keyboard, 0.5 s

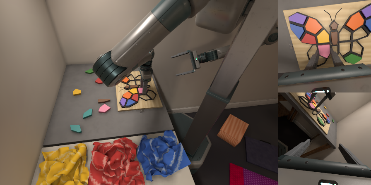R 300 634 959, -91 41 3, -27 -66 71, 128. L 59 671 728, 0 100 0, -22 0 98, 47. Base. Camera 691, 3 69 72, 100 -5 0

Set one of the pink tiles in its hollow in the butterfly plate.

L> z15
